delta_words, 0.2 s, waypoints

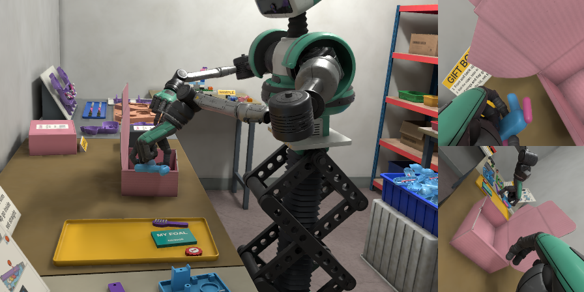R -190 354 1634, -34 89 -32, 1 -34 -94, 50, tips 15 14 124, 24 79 125, 7 80 126, -10 40 67, -21 39 59. L -160 392 1212, 4 99 -16, 97 0 25, 15, tips 17 -26 106, 17 -68 107, 6 -45 63, -10 -43 56, -22 -42 51. Base. Camera 495, 2 25 97, 100 -6 0

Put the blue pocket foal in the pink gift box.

R right 0 close 1t500500500i500500500r500500500l501500500 L away 54 ccw 5 close 14t501495498i501505498m500500500r500500500l501501501 B500500500
